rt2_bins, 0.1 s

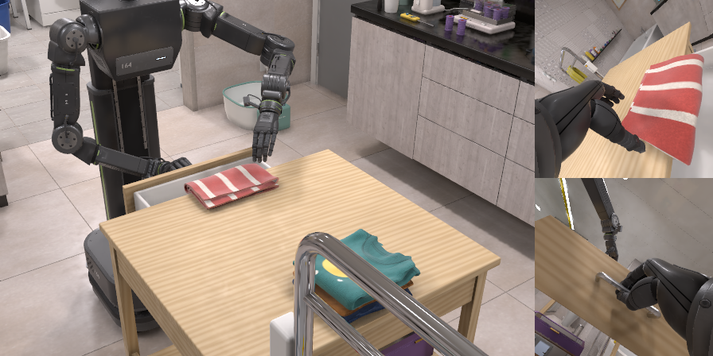R 404 8 732, 94 20 -26, 25 6 97, 0, tips 12 38 102, 17 42 104, 4 40 102, -10 41 102, -23 44 92. L 648 91 896, 19 -19 -96, -68 68 -27, 79, tips 12 7 104, 18 -85 105, 3 -86 105, -11 -86 102, -23 -85 87. Base. Camera 2038 -798 1776, -72 48 -50, 55 83 -1

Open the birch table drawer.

0 126 127 128 128 128 128 255 128 126 130 128 129 129 128 129 129 128 128 128 128 127 128 128 128 128 128 128 128 3 128 128 128 128 128 128 128 128 128 128 128 128 128 128 128 128 128 128
